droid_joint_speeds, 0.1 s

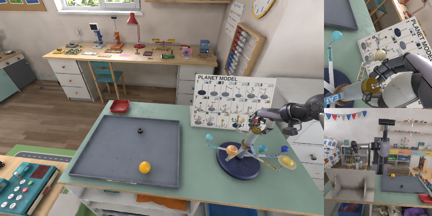R joints 123 97 74 100 -83 -72 -14, 435 -417 1029, -1 -1 -100, 96 29 -1, 21, tips 11 22 104, 20 55 105, 5 56 105, -8 34 51. Torso joints 760. Base. Head -8 41. Camera 134 -14 1441, 75 -10 -65, -14 -99 0

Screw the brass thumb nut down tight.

[-0.11, -0.06, 0.07, 0.58, -1.31, -0.45, 2.52, 0.92, 0.000, 0.000, 0.000, 0.000, 0.000, 0.000, 0.000, 0.000, 0.000, 0.000, 0.000, 0.000, 0.000, 0.000, 0.000, 0.00, 0.00, 0.00]
